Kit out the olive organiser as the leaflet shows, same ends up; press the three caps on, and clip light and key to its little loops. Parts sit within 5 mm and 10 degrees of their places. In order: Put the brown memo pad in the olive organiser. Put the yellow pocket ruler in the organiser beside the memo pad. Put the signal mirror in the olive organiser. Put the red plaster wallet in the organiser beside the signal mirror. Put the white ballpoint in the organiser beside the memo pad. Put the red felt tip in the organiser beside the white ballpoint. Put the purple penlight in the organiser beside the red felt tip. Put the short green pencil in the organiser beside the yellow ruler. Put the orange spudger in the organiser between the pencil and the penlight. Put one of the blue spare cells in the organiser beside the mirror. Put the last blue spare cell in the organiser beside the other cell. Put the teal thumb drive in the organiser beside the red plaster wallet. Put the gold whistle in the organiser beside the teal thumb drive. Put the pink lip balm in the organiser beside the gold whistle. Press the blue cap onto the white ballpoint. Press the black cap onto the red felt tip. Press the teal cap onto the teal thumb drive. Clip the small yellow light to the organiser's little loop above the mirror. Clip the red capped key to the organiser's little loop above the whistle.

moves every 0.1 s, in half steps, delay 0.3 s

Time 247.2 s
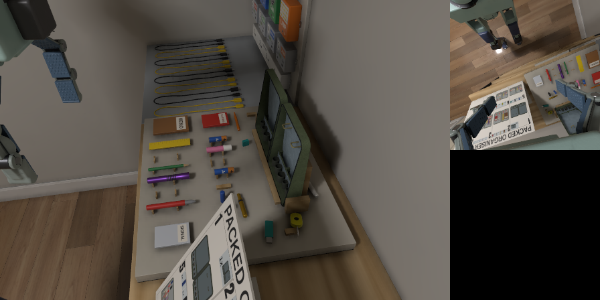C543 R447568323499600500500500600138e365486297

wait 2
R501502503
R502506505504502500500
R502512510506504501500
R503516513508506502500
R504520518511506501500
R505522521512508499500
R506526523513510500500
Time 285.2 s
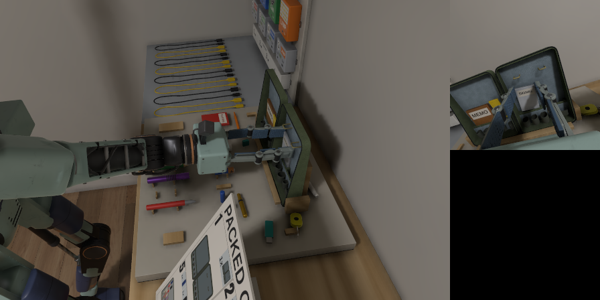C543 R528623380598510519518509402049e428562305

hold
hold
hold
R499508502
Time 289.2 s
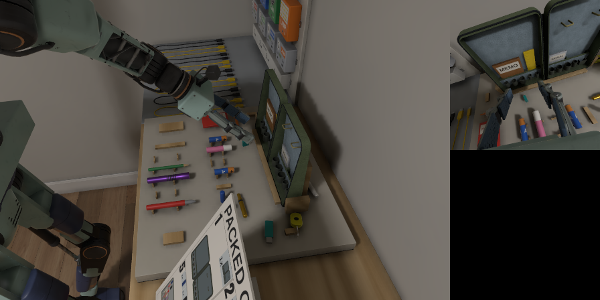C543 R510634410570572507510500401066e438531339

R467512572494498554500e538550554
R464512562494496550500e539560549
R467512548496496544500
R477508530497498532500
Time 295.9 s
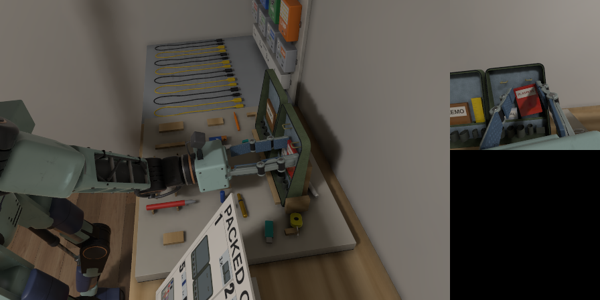C543 R530621369599493515514484402055e431560309

R500510500
R499508504
R498504510
R499504509
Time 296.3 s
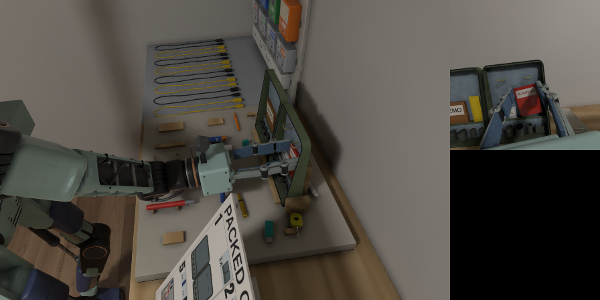C543 R530623369599493515514485402055e432561309

R499508504
R501512498
R500510497
R500506497
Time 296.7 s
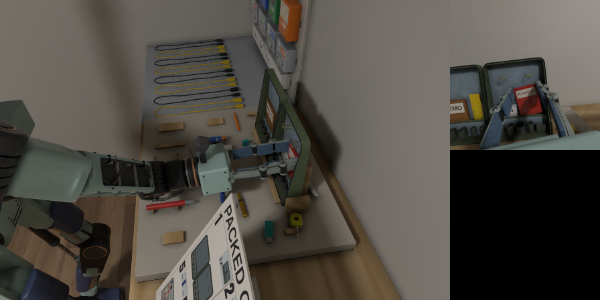C543 R530624370599493515514484402055e432562310

hold
hold
hold
R498504499
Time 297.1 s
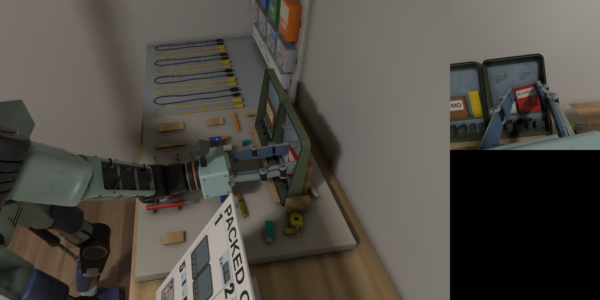C543 R530626369599493515514485402055e433564309

R500510497
hold
R501504498500500500510
R500504500499502502505
hold
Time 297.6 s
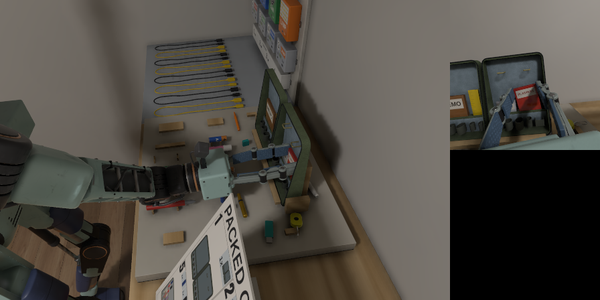C543 R530626369599493516514485402055e433565309

R500500500500500500500
hold
hold
hold
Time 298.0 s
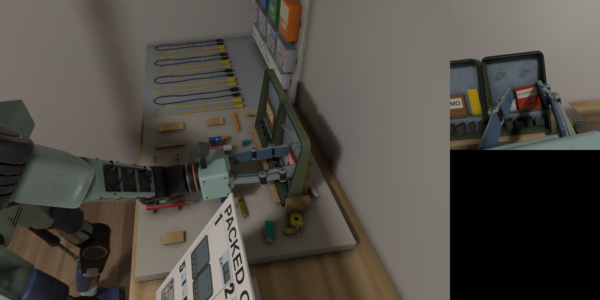C543 R530627369599493515513484402060e433565310

hold
R488500499
R475502497
R469504495
R472506495
R482504497
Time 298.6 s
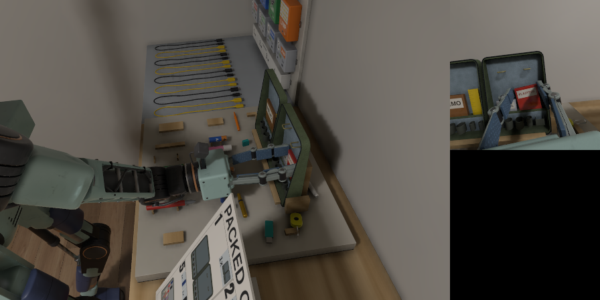C543 R529627369599493515514485402060e432565309

hold
hold
hold
hold
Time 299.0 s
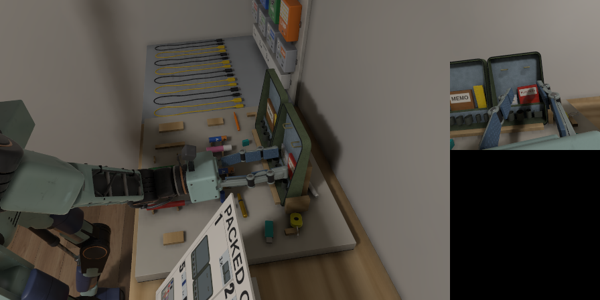C543 R524627368599493515514485402060e430565307

R500500500
hold
hold
hold
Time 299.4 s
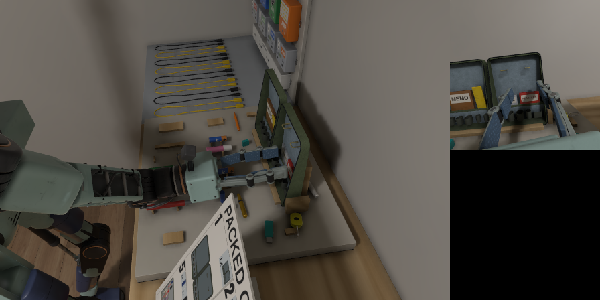C543 R524627368599493515514485402060e430565307

hold
R496500499 B502500500
R488500499 B505500500
R484500499 B508500500
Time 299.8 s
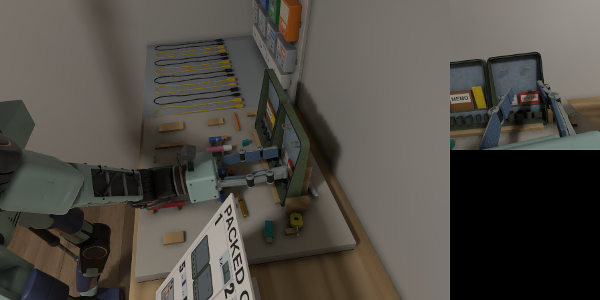C543 R524627368599493515514485402060e430565307

R481500496 B510499500
R476502496 B512499500
R473502496 B514500500
R475500497 B514500500
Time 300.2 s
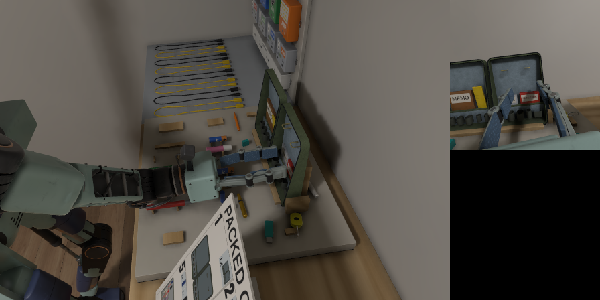C543 R523627368599493515514485402060e432565307

R475500497 B513500500
R478500497 B511500500
R484500499e498496499 B508500500
R488498499 B506499500
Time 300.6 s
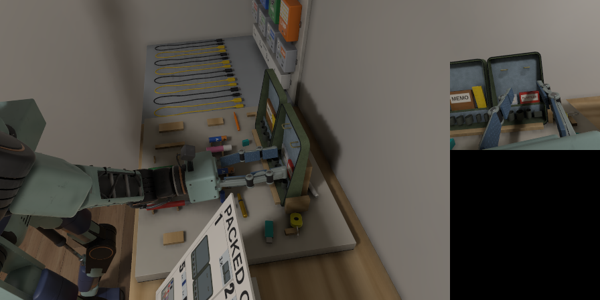C543 R524627368599493515514485402060e435565305

hold
hold
hold
hold
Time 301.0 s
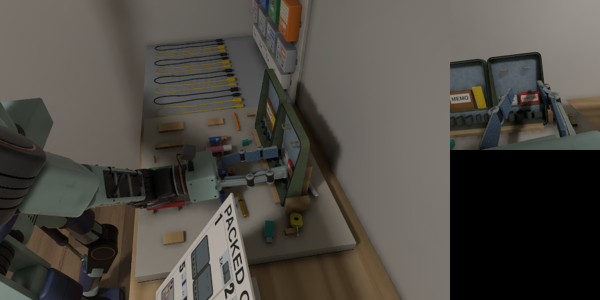C543 R524627368599493515514485402060e438564305

R500502500
hold
hold
R485480497501502498500
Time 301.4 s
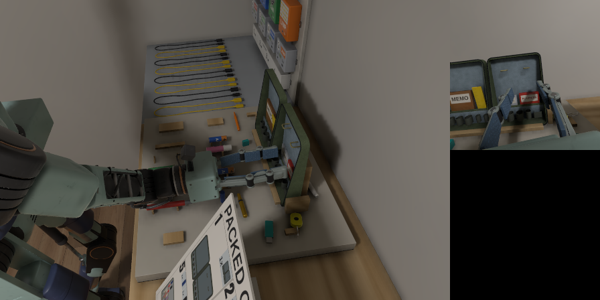C543 R524627368599493515514485402060e438564305

R472456495502502497500
R470428498509506491500
R478408507513510485494
R496404524515512481500
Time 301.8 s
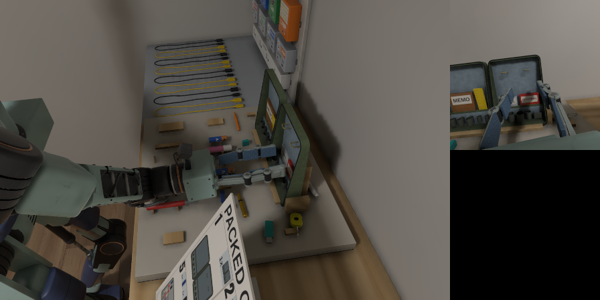C543 R521625368599492514513485402060e438563304

R513412541514512483491e529504525
R527428556513510495500e538496536
R537444562511508508497
R538462558507502525500
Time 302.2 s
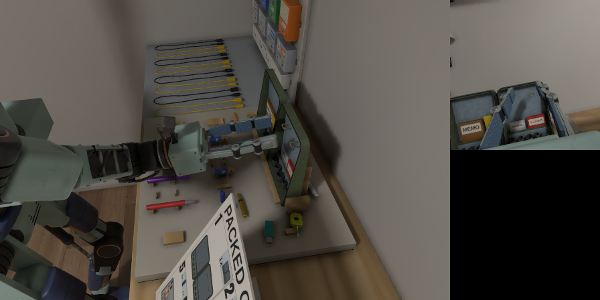C543 R518605371598481506505494400053e435559303

R534476553504498539497
R528484547504494547500
R525490542502492550497
R523494530499494553500
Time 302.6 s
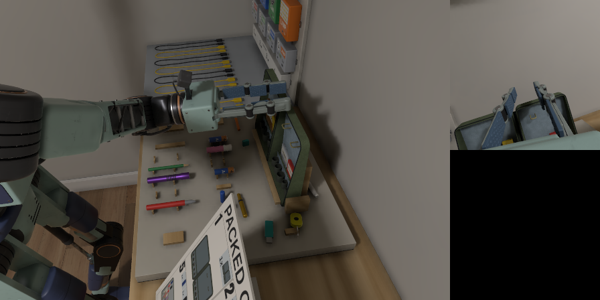C543 R526595384600492501501501400044e442555310

R518496527498494555500
R513498524499492553500
R512500518500492549500
R509500511498494545500
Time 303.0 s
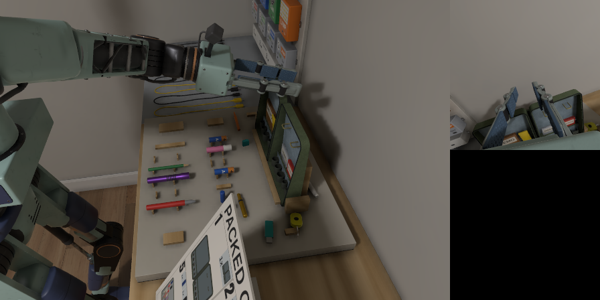C543 R532592393594535505504502400040e435531317

R508500510496494544500
R507498507497496547500e508482535
R505498503494496550500e531514522
R503500500493494551500
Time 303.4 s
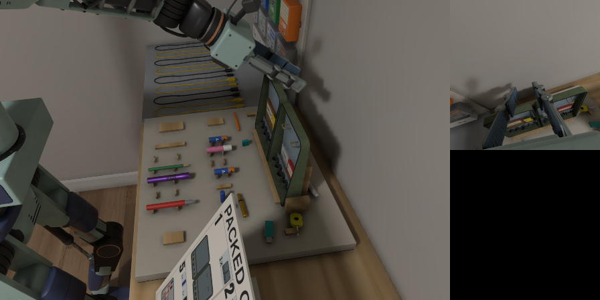C543 R534592396579561508508502400040e430519323

R501502498494492554500
R501502496493494551500
R503500492492494546500
R506500492493496531500
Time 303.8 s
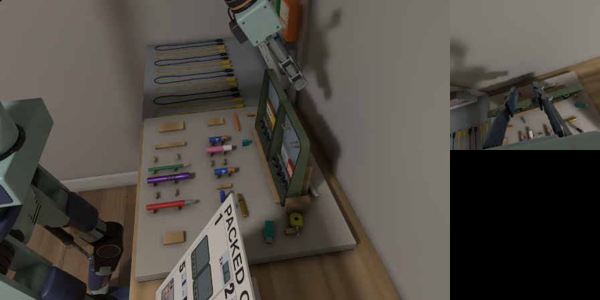C543 R536591396551586507511502401040e436520330

R507500493495498518500
R506500495497500508500
R505500496
hold
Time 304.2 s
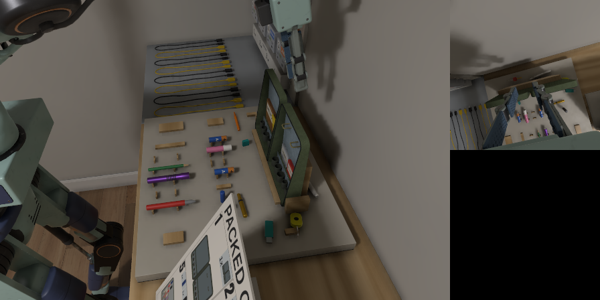C543 R537591394522597504515501401040e450529342

R503500500498500499500
hold
R500500500
hold
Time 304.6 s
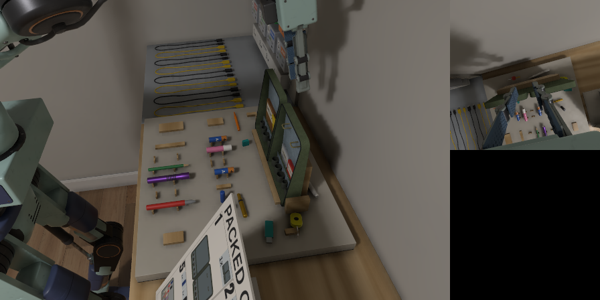C543 R538591394521598503514500401040e451530343

B500495500
B501488500
B502480500
B502474500
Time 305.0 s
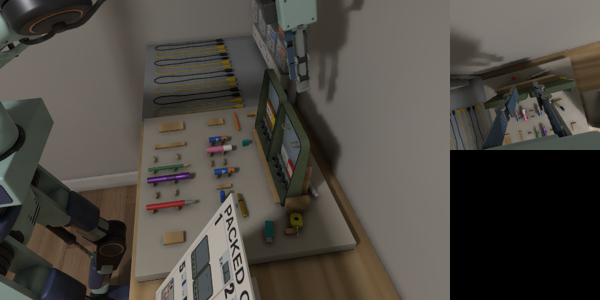C543 R538591394521598503514500401040e451530343

B502470500
B502470500
B502473500
B502478500
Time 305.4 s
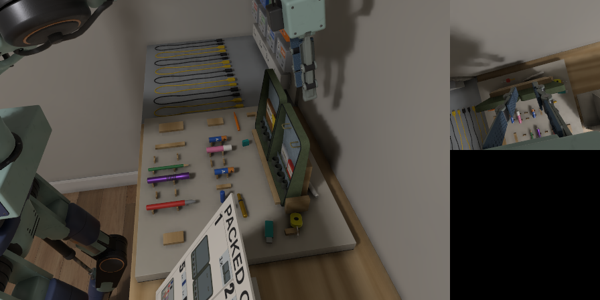C543 R540591385521598503514500401040e452530336

B501485500
hold
hold
hold
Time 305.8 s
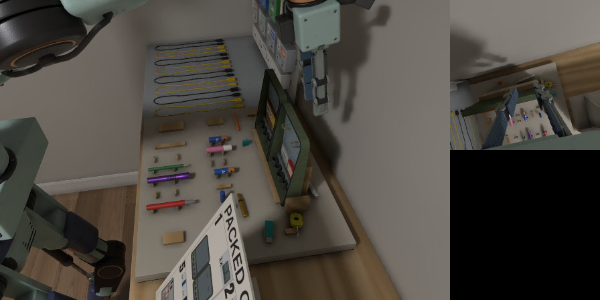C543 R543591373521598503514500401040e455530322

hold
hold
hold
hold
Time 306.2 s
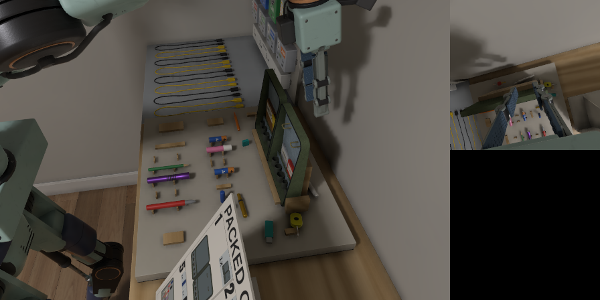C543 R542591373521598503514500401040e455530322

R504502508496492492500
R507506517492482487496
R511512520489468488500
R516516519488454489491
R520520514486446492500
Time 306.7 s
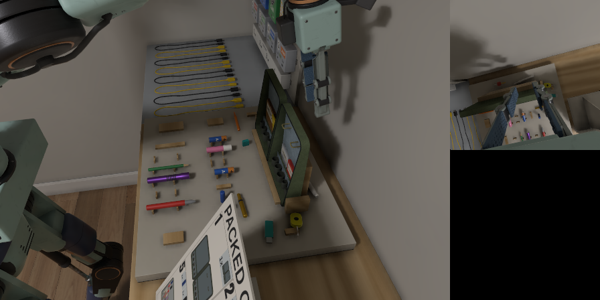C543 R543591374523597502517498401040e455529322

R518520510484444499493
R519518508484444501500
R518518505483446503494
R516522501482446505500
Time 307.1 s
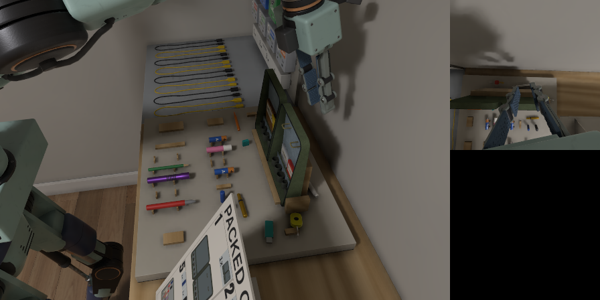C543 R546594378530595502546487412029e456531323

R516524501483446507494
R517526497484446509500
R516528494486446510496
R512532489485446511500
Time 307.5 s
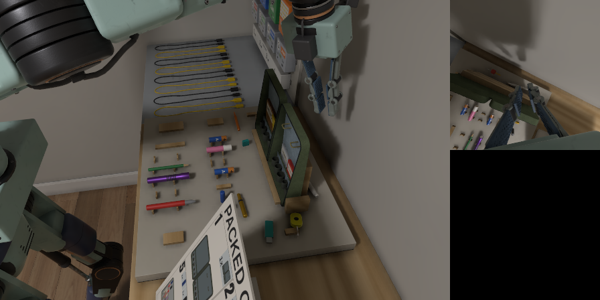C543 R550598379527596502578479441017e460537326

R511538488485446514494
R508552481489452516500
R506568475492458519500
R497582469495466521500
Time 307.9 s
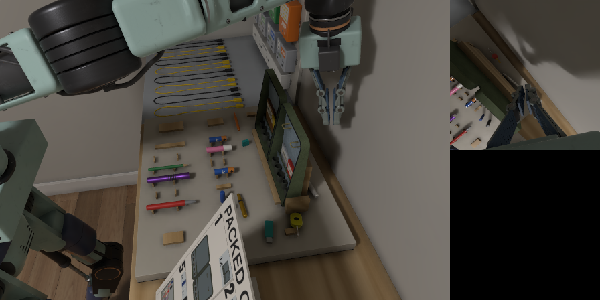C543 R553605378519598500596482480006e465544333

R491590467498472523500
R485588470500476522500
R483576476500480517500
R485554482499486512500
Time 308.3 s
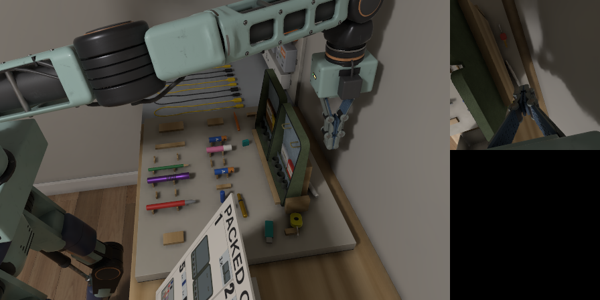C543 R554619372505600498599495512000e470555341

R491534491498492506500
R497516498
R500506497500500500500
R500502497
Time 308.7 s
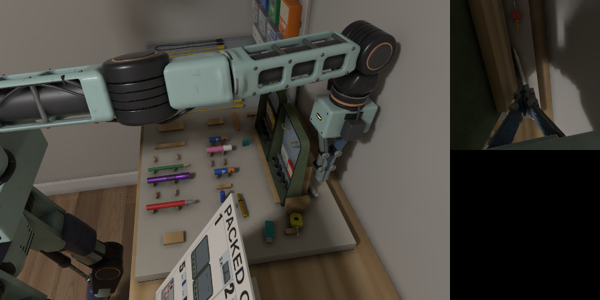C543 R551636367491600497596509528000e472567347

R500502500
hold
hold
R497512500
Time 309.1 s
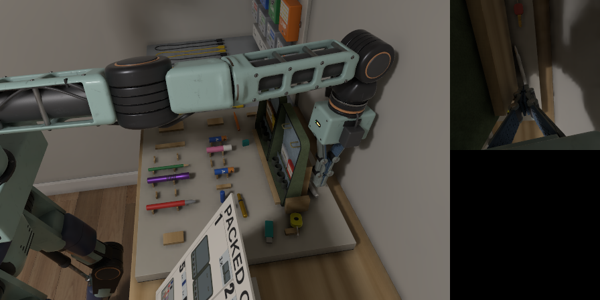C543 R550638366491600497595510528000e472568346

R496524499
R496528499
R497524500
R500520500
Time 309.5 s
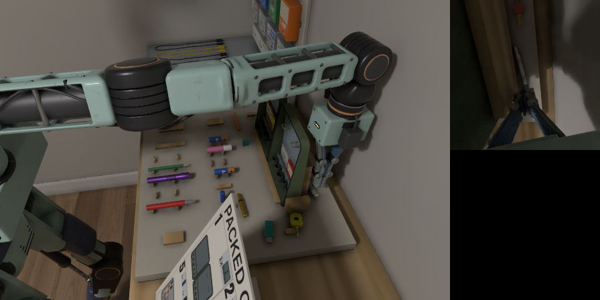C543 R550640366491600497595510528000e472568345

R500518500
R500510500
hold
R506502502502498497500
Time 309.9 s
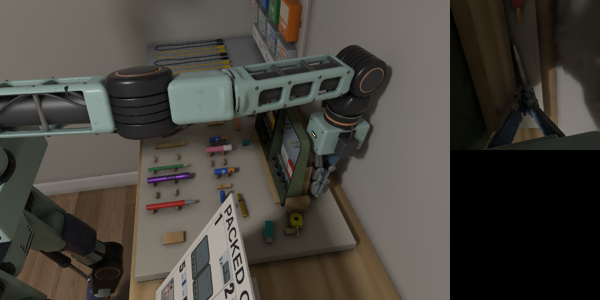C543 R550645366491600497596510528000e472570344

R512502504503500492500
R515502503504500488500
R513502502504500488500
R512502504502500490500
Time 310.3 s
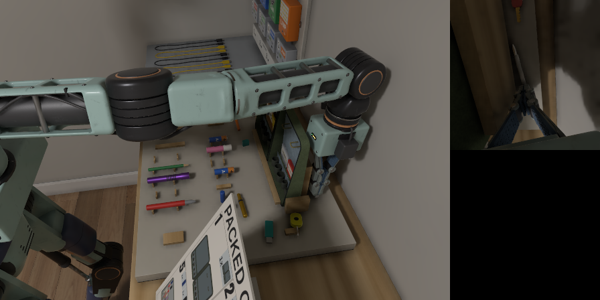C543 R551645367493600498596507528000e472570342

R513502502502500490500
R513502502504500488500
R512502504505500489500
hold
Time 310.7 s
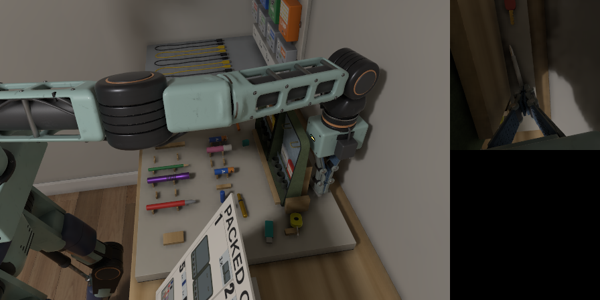C543 R554645368502600500596498529000e471568335

R504498501
R502488501
R500476500
R500470500
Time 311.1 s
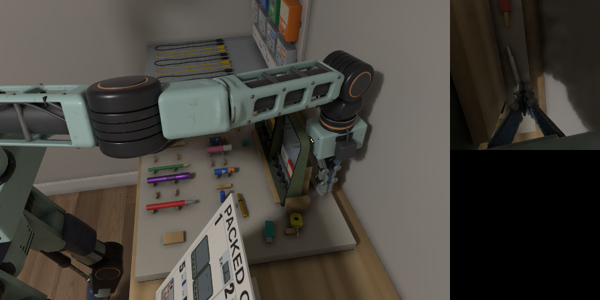C543 R555645368507600503596493528000e470567332

R500476500
R499486502
hold
R500498500
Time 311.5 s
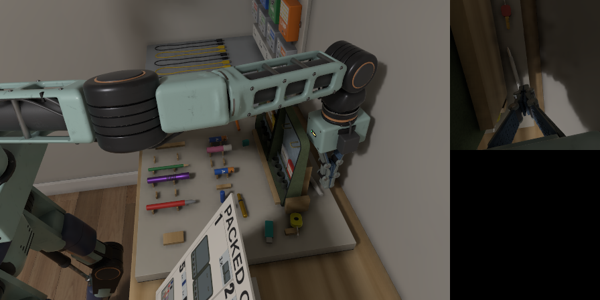C543 R555640368507600503596493528000e470565332

hold
hold
R500486514499500502510
R497474529497500508516
R486468541495500514500
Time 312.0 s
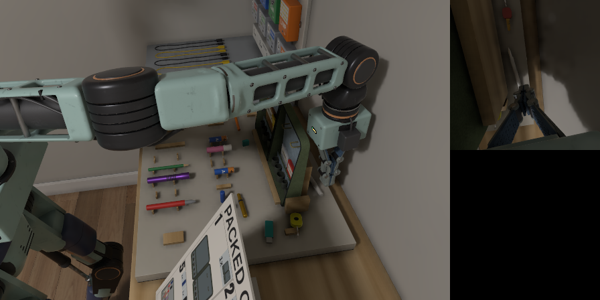C543 R555639368507600503596493529000e470564332

R475472546495500518500
R478494536495500514500
R485518521497500508500
R494530505
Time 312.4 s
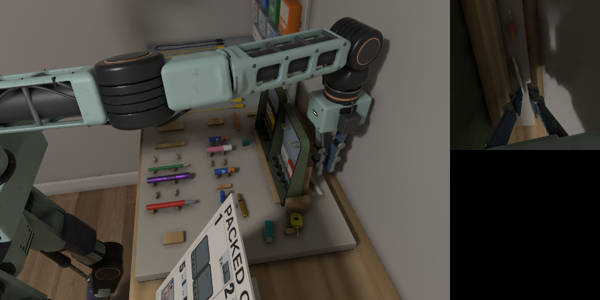C543 R553634375499600500596500529016e471563341

R497528500
R498518499
R500508500
R500504500
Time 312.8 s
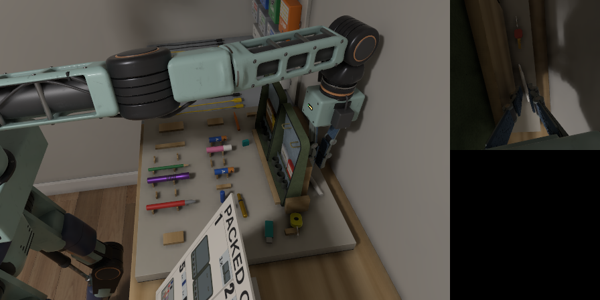C543 R550638379494600499596506528016e472567350

R500502500
hold
hold
R500512500
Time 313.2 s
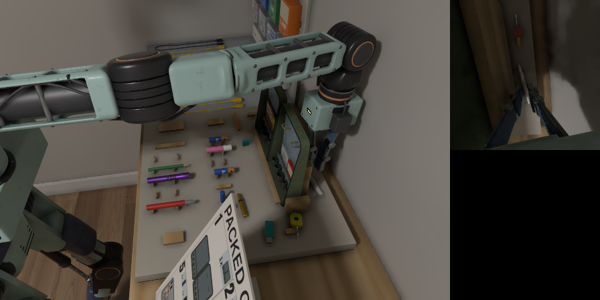C543 R550639379494600499596506528016e472567349

R501524498502500501500
R500528497
R498524499
R498522499
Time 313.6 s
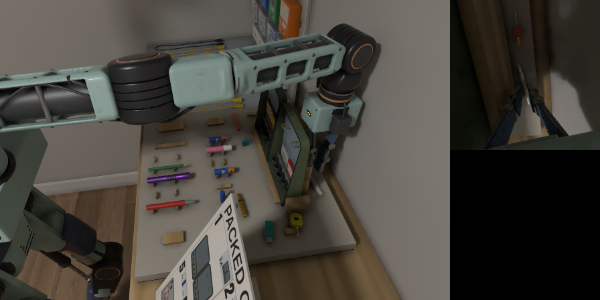C543 R550641379494600499596506528016e472568349

R499522502
R500514500
R500504500500500500491
R498504499
